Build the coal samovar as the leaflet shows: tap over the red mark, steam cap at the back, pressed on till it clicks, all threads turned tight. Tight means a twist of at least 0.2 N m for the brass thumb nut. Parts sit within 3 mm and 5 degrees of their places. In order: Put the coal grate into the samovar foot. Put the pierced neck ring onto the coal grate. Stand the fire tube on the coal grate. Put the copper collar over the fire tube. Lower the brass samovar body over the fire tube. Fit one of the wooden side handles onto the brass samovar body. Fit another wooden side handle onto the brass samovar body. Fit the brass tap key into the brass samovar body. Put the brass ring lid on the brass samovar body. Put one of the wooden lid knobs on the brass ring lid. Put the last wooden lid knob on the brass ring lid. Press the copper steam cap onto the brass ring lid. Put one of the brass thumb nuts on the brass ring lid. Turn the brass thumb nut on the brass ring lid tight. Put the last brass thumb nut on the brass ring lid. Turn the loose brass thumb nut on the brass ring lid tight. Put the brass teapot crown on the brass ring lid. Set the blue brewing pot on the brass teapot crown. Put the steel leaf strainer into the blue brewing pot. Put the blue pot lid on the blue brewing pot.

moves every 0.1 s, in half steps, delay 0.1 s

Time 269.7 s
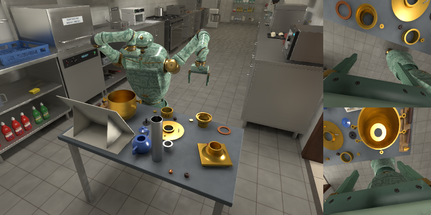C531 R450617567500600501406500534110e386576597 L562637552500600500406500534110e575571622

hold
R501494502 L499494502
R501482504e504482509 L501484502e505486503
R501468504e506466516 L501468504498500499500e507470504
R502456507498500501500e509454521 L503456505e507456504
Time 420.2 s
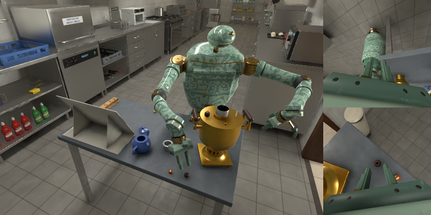C531 R530686412524588460413501450035e496637503 L656677481476586544412500452021e711618515

R511540480
R512546476
R511540480498500501500
R505522489
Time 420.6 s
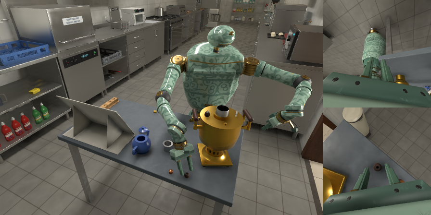C531 R533694407523588460413501451044e506638500 L656677481476586544412500452021e711618515

hold
R500498500
hold
R500500500500500500460
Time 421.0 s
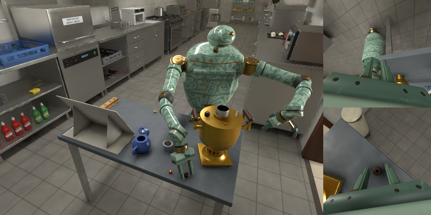C531 R533696406523588459413500451044e507638500 L656677481476586544412500452021e711618515

R500500500500500500460
R499498502500500500467
hold
R499496504
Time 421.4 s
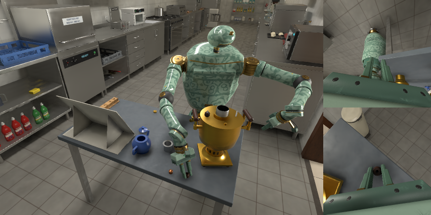C531 R533696406523588459413500451023e507638500 L656677481476586544412500452021e711618515

R495476511
R487452519500498500500
R474422520501492498500e443476512
R466400518501488498500e447460507
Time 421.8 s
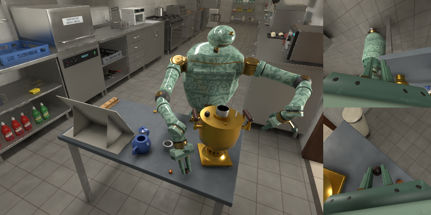C531 R530686409524588459414500449023e498637502 L656677481476586544412500452021e711618515

R466386510500486500500
R472378505502486501500
R487374503502484501500
R505372503500484500500
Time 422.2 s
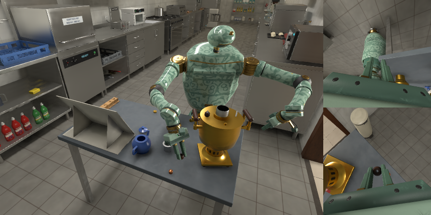C531 R524662411528588462420500441023e493625501 L656677481476586544413500452021e711618515

R525374509500484500500
R540378513501484498500
R558386517501486498500
R569394522500486500500
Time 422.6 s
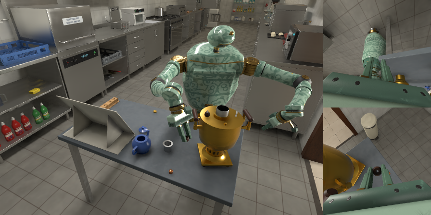C531 R532636413532588465427500432023e496613497 L656677481476586544412500452021e711618515

R582404526500484500500
R589412530500484500500
R597424532500484500500
R603432533500486500500
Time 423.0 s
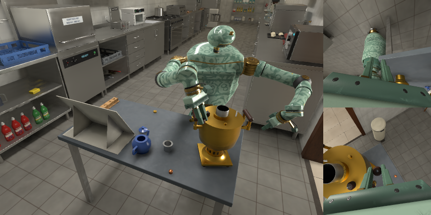C531 R551618419536588469435500424023e505602494 L656677481476586544412500452021e711618515

R608444537500486500500
R612458540500484500500
R610478539500484500500
R601498535500486500500
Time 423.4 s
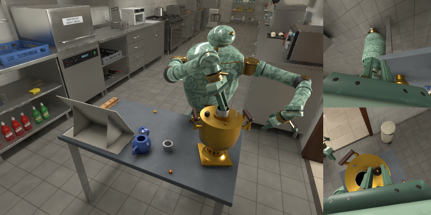C531 R575609427538588473444499417023e517596492 L656677481476586544412500452021e711618515

R574522526501490498500
R545536516501492498500
R519528507
hold
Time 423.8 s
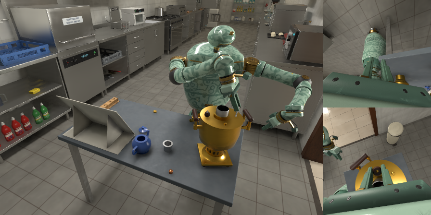C531 R586614431540588476449500414023e521600491 L656677481476586544412500452021e711618515

hold
hold
hold
hold
R508506523e485502500
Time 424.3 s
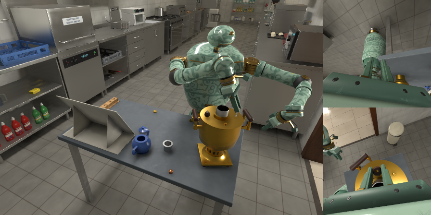C531 R586615431541588476449500414023e521600491 L656677481476586544412500452021e711618515

R520514542
R521516545
R519514538
R510508523
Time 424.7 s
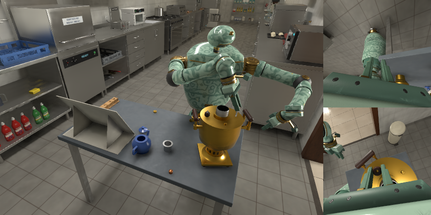C531 R590618439540588475449500414023e517602492 L656677481476586544412500452021e711618515

hold
hold
hold
R501500502
R503502503
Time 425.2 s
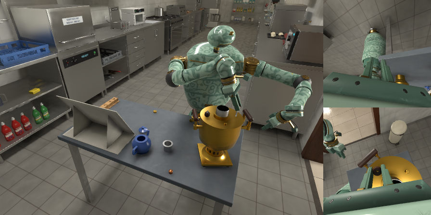C531 R591618440540588476449500414023e517602492 L656677481476586544412500452021e711618515

R503510503
R501514502
R500510500
R500504500
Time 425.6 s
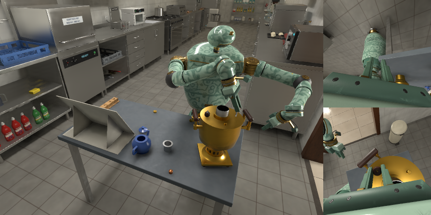C531 R591621440540588476449500414023e516604492 L656677481476586544412500452021e711618515

R499500502
hold
R499502502
R498516499
R498530499
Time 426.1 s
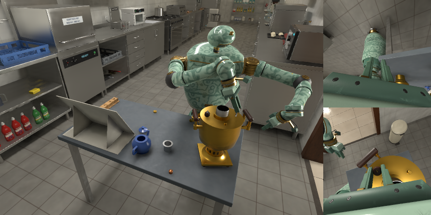C531 R591622440540588476449500414023e516605492 L656677481476586544412500452021e711618515

R498532499
R498524499
R498512501
hold
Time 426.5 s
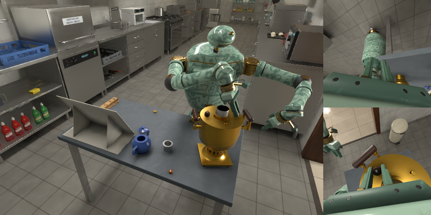C531 R591628440541588476449500414023e515609492 L656677481476586544412500452021e711618515

hold
R500502500499500502512
hold
R499498502
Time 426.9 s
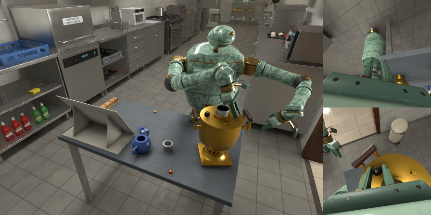C531 R591628440540588476449500414035e515609492 L656677481476586544412500452021e711618515

hold
hold
hold
R490474508
